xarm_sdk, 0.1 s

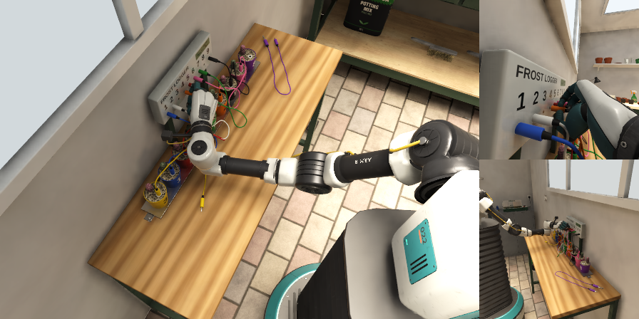R 564 -526 196, 42 -78 -46, -32 -60 73, 0, tips 15 37 106, 18 57 109, 6 45 63, -10 44 56, -22 42 51. Base. Camera 359 205 1064, 4 -50 -86, -100 -7 -1
arm.set_servo_cartesian([563.8, -525.7, 195.8, 122.2, -30.2, 11.0])
arm.set_gripper_position(0)
arm.move_thumb(15.0, 36.6, 106.0)
arm.move_index(18.2, 57.5, 109.4)
arm.move_middle(6.3, 45.1, 62.8)
arm.move_ring(-10.3, 43.6, 56.0)
arm.move_little(-21.9, 41.7, 50.9)
base.move(0.0, 0.0, 0.0)

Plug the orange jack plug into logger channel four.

arm.set_servo_cartesian([572.8, -529.0, 195.0, 122.4, -30.2, 10.9])
arm.move_thumb(21.5, 61.5, 89.1)
arm.move_index(24.4, 32.8, 89.4)
arm.move_middle(6.3, 45.1, 62.9)
arm.move_ring(-10.5, 43.7, 55.8)
arm.move_little(-21.4, 41.6, 51.0)
base.move(0.1, -0.1, 0.0)
